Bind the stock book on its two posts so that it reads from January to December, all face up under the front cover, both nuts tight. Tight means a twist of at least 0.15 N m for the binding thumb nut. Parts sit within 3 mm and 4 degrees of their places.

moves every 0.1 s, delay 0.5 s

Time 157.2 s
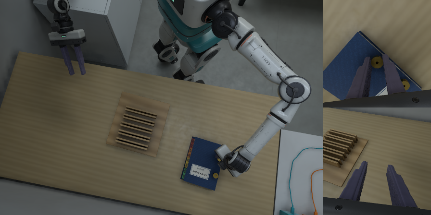C579 R406723328508564423401513500041e416651448 L565769239500600500557500418023e602670296

L500500500500545500500
L500500500500553500500
L500500500500553500500
L500500500500553500500e502504501
L500500500500554500500
L500500500500554500500
L500500500500553500500
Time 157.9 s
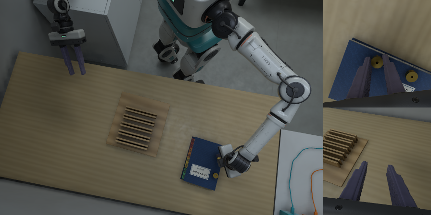C579 R406723328508564423401513500041e416651448 L565769239500600500517500401023e601670296

L500500500500553500500
L500500500500554500500
L500500500500554500500
L500500499499554500500
L500500499499553500500
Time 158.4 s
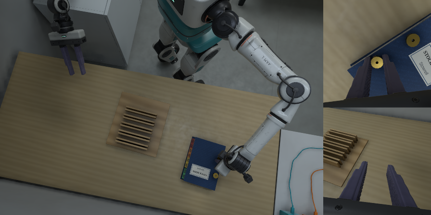C579 R406723328508564423401513500041e416651448 L565769239500600500426500433023e602671297

L500500499500553500500
L500500500500554500500e501503500
L500500500500554500500
L500500500500553500500
L499500500500553500500
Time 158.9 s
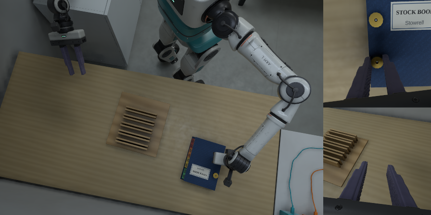C579 R406723328508564423401513500041e416651448 L565769239500600500404500528023e602670297

L499500500500554500500
L499500500500554500500
L499500500500553500500
L499500500500553500500
L500500500500554500500e502503501
